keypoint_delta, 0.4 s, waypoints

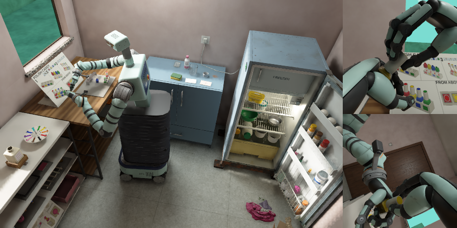R -710 1141 1530, -34 70 -63, 22 -59 -78, 13, tips 12 25 104, 20 51 105, 6 52 106. L -744 1196 1548, -34 45 82, 86 50 8, 0, tips 13 -14 104, 15 -22 79, 4 -29 58. Base. Camera 2125, 2 67 74, 100 -3 0

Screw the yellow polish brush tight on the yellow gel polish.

R499501500476490503525508496t500494500i500507500m500506500 L500501500500499500500498500t500500500i500500500m500498494 B500500500
